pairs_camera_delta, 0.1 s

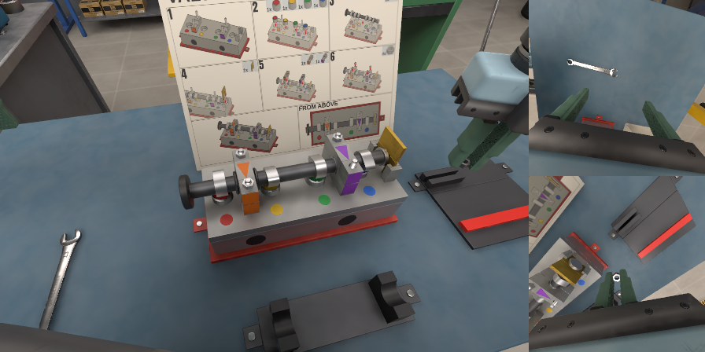R 262 -24 328, 0 62 78, 96 20 -17, 12. L -303 -28 271, -1 63 77, -22 -76 62, 96. Base. Head 8 51. Camera 1231, 0 -63 -78

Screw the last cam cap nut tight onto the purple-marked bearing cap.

R: position x=-48 y=-14 z=-15 rotation rx=-0.2 ry=-14.1 rz=-17.5 grip=-12 | L: position x=+0 y=+0 z=+0 | base forward=+0 left=+0 turn_left=+0.0
